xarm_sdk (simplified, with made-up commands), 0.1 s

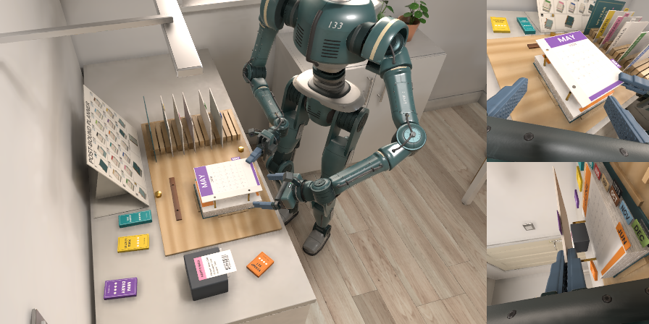R 452 -1 109, 99 11 -7, -6 -11 -99, 3. L 548 146 149, 24 -85 -46, -95 -30 7, 110. Base. Camera 1266 677 1199, -53 -46 -72, -67 74 2
right.set_servo_cartesian([451.7, -1.5, 109.0, -94.0, -5.7, -83.4])
right.set_gripper_position(21)
left.set_servo_cartesian([547.7, 146.3, 149.0, 171.3, -62.0, -64.5])
left.set_gripper_position(850)
base.move(0.0, 0.0, 0.0)

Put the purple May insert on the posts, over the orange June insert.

right.set_servo_cartesian([453.8, -0.7, 104.0, -94.0, -5.6, -83.4])
right.set_gripper_position(2)
left.set_servo_cartesian([547.8, 146.0, 148.7, 171.3, -62.1, -64.5])
base.move(0.1, -0.1, 0.0)
